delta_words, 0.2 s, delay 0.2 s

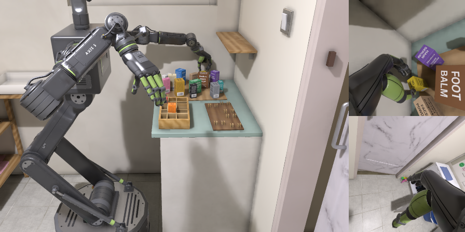R -79 364 860, 0 100 -1, 80 0 -60, 96, tips 15 -12 123, 21 106 124, 4 106 125, -13 107 122, -28 104 102. L 189 610 1884, -5 99 10, -90 0 -44, 39, tips 15 -19 125, 23 -74 126, 6 -74 126, -10 -40 66, -21 -39 60. Base. Camera 708, 0 45 89, 100 0 0

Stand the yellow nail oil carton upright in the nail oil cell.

R right 0 tipaway 0t500500500 L down 19 away 2 tipaway 1 ccw 1 close 1t500500500i500500500m500500500r500500500l500500500
